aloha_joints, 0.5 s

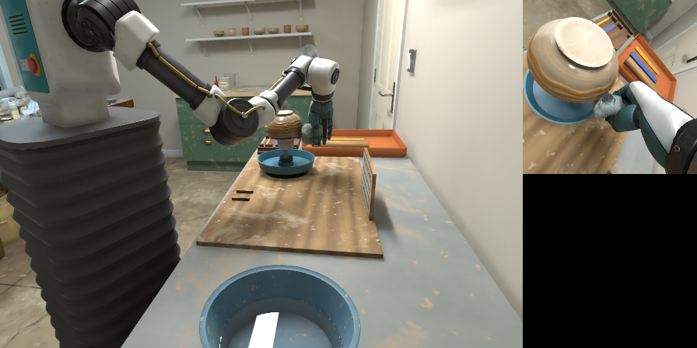R joints 29 31 85 45 -94 -33, 502 -403 122, -17 -12 -98, 81 55 -21, 0, tips 15 46 121, 23 59 125, 4 56 125, -13 51 122, -28 54 109. Torso joints 449. Base. Camera -405 -890 412, 73 58 -36, 60 -80 -5
[0.499, 0.549, 1.492, 0.777, -1.641, -0.583, 0.00, 0.015, 0.046, 0.121, 0.023, 0.059, 0.125, 0.004, 0.056, 0.125, -0.013, 0.051, 0.122, -0.028, 0.054, 0.109, 0.449, 0.000, 0.000, 0.000]

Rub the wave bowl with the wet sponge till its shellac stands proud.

[0.631, 0.440, 1.453, 0.645, -1.699, -0.790, 0.00, 0.018, 0.067, 0.111, 0.020, 0.041, 0.118, 0.004, 0.048, 0.121, -0.013, 0.051, 0.122, -0.028, 0.054, 0.109, 0.449, 0.000, 0.000, 0.000]
